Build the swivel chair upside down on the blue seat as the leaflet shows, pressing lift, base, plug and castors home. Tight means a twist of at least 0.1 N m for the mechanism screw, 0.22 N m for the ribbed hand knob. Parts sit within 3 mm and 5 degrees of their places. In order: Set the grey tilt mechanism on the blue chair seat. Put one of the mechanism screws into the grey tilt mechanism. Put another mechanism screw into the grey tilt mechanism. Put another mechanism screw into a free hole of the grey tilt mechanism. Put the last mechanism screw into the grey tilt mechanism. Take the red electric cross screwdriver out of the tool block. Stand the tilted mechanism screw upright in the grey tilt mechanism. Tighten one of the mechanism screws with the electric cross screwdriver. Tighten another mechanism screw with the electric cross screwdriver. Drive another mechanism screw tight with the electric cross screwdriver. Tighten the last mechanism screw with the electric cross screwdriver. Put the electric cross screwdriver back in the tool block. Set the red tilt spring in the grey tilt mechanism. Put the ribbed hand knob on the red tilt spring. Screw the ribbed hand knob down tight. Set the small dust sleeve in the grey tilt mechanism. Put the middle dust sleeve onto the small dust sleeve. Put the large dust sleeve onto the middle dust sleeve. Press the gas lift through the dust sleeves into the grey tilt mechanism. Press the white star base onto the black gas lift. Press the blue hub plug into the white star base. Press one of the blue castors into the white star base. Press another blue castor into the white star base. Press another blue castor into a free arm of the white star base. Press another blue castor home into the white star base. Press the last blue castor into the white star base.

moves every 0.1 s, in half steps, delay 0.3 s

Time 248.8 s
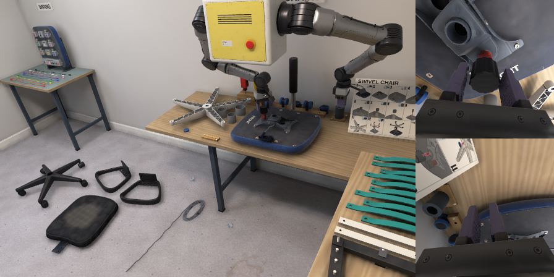C531 R653705637500600499446499416018e671604580 L552710665499600500411499454052e483642702

L501500498502392501500
L503500499500392500500
L501502498500392500500
L500502500502392501500
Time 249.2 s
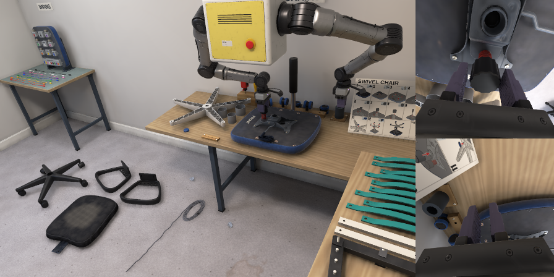C531 R653705637500600499446499416018e671604580 L552710665499600500464500407052e477649692

L500500500502392501500
L500500500501392498500e486526438
L500500500501392498500
L500500500502392501500
